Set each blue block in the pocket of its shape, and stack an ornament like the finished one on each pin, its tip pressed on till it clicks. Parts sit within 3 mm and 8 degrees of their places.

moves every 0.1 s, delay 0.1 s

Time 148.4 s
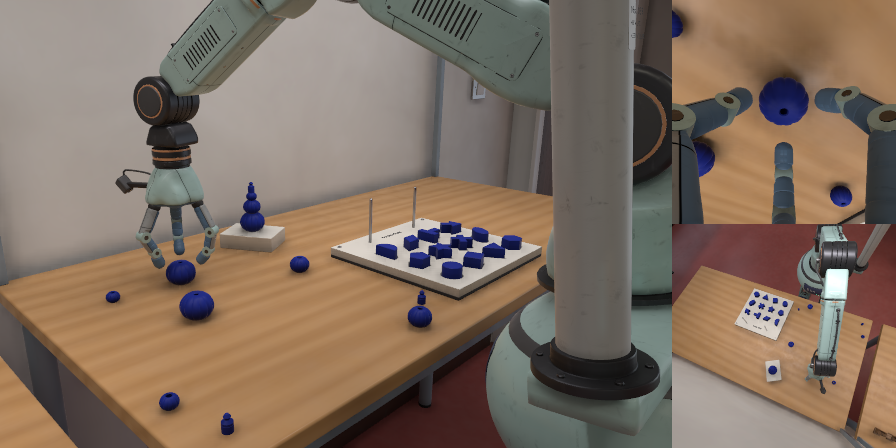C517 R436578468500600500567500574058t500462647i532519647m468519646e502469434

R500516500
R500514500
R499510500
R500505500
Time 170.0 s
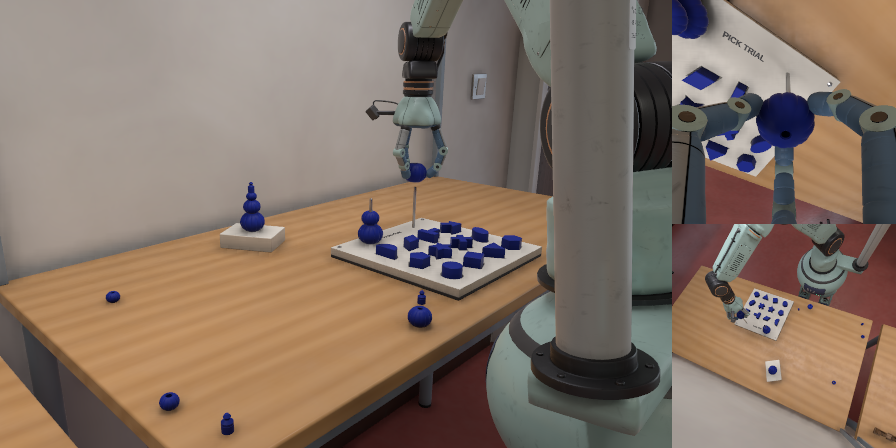C517 R542555532500600499567501574043t500472646i526515646m473516646e554448457

hold
hold
R500502500
R500505500
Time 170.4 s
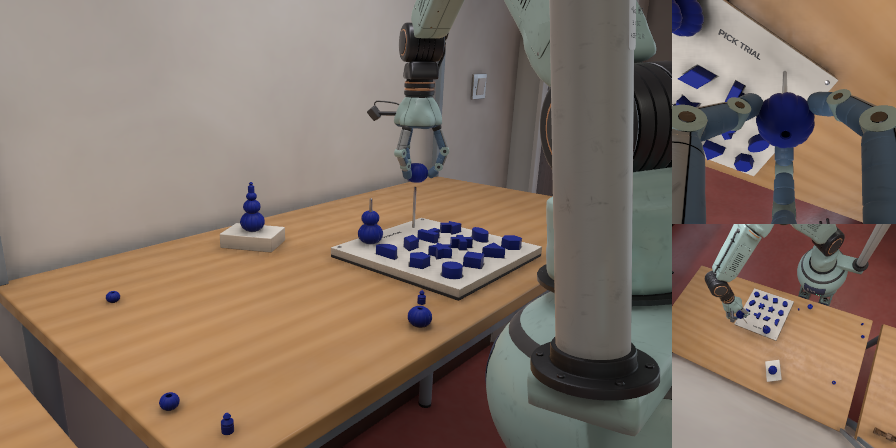C517 R542555532500600500567500574043t500472646i526515646m473516646e554448458

R500506499
R499506499
R500507500
R500508500
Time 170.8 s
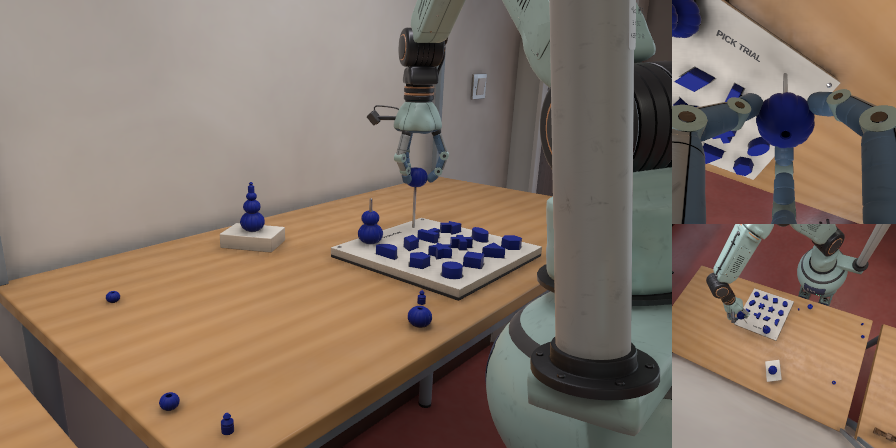C517 R542558532500600500567500574043t500472646i526515646m473516646e554449458

R500511500
R500515500
R500519500
R500522500
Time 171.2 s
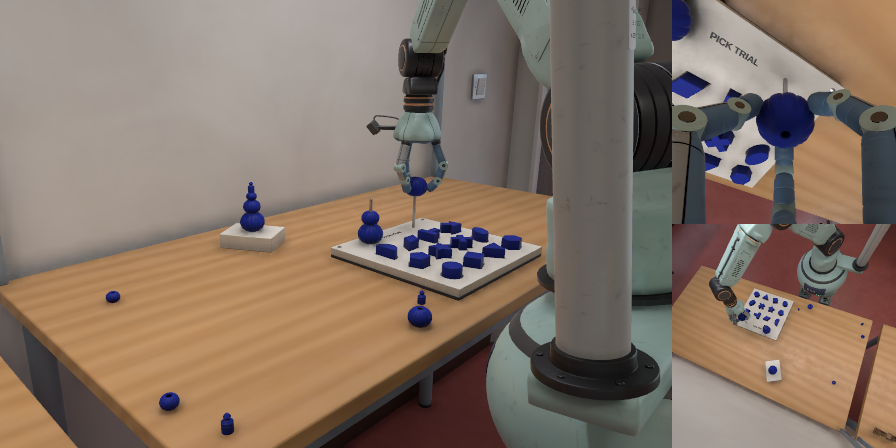C517 R542563532500600500567500574043t500472646i526515646m473516646e554451460

R500524500
R500524500
R500524500
R500521500
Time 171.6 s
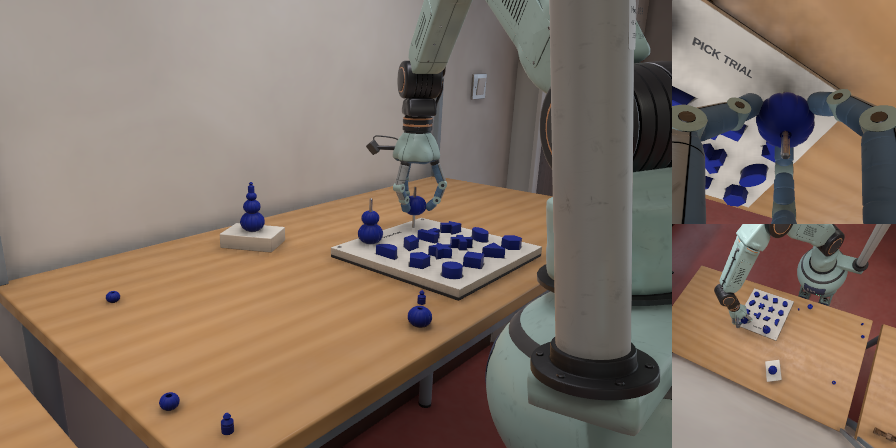C517 R542573532500600499567500574043t500472646i526515646m473516646e553456464

R500517500
R500512500
R500506500
hold
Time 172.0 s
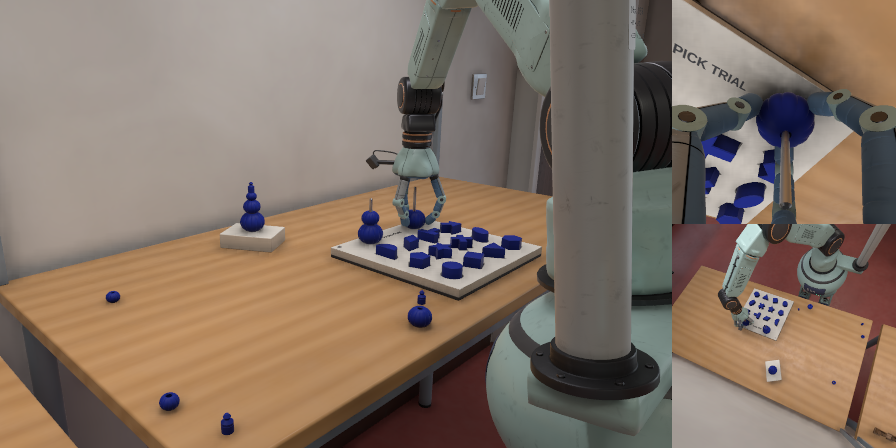C517 R542580532500600500567500574043t500472646i526515646m473515646e552460467

hold
Rt500506498i493495497m508496497
R500500500t500502499i498498499m503499499
Rt500499500i501501500m499500500
Rt500497500i502502500m497501500
Rt500496500i503502500m497502500
R500498500
R500488500t500497500m499501500
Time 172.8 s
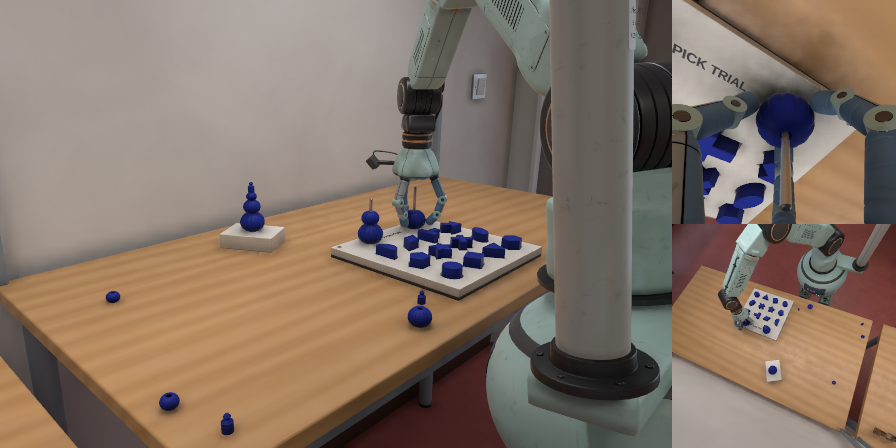C517 R542580532500600500567500574050t500468646i529517646m470517646e552460467

R500475500t500498500
R500462500t500498500
R498455499i501500500
R489459493i501500501
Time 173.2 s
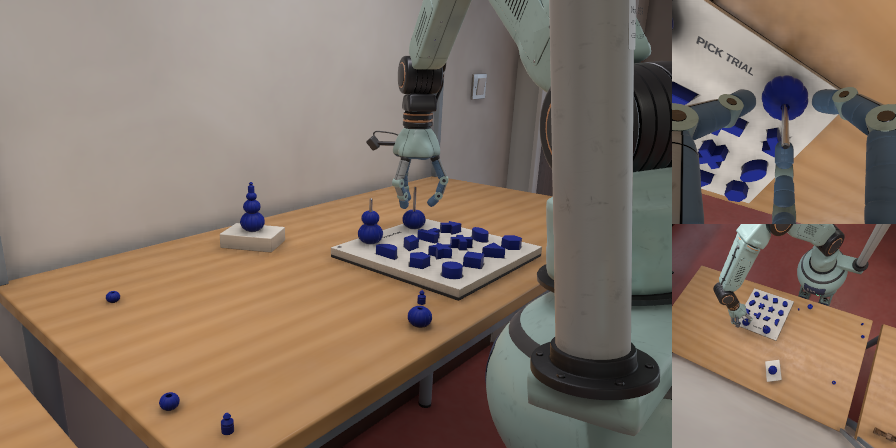C517 R542568532500600500567500574053t500465646i530517646m470518646e553454463

R478468485
R466480478m499500500
R459490474
R456495472
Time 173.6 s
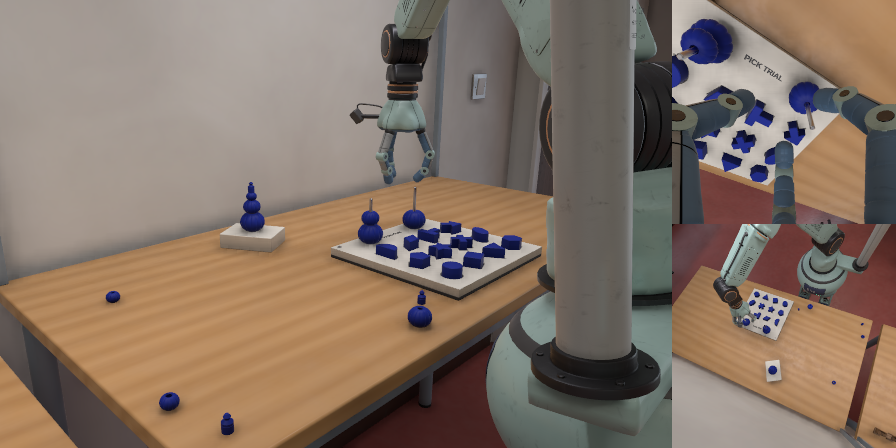C517 R531555525500600500567500574054t500465646i531518647m470518646e551446454

R456497471
R456497471
R456498471
R456499471
